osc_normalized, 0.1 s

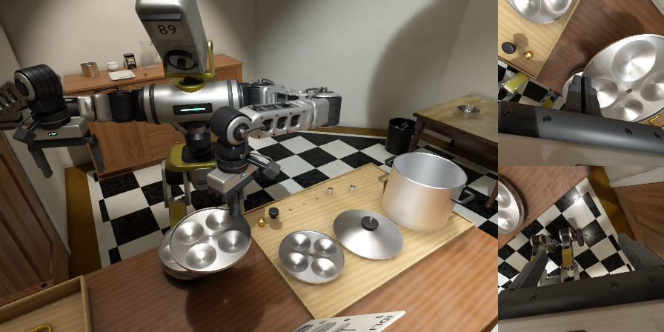R 340 -280 258, 0 0 -100, 0 -100 0, 110. L 478 92 198, 0 1 -100, 70 -72 -1, 4. Base. Camera 968 60 638, -83 11 -55, 14 99 -2

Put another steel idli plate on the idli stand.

[0.000, 0.000, 0.000, 0.000, 0.000, 0.000, -1.00, -0.016, -0.141, -0.003, 0.000, 0.000, 0.000, 1.00, 0.000, 0.000, 0.000]
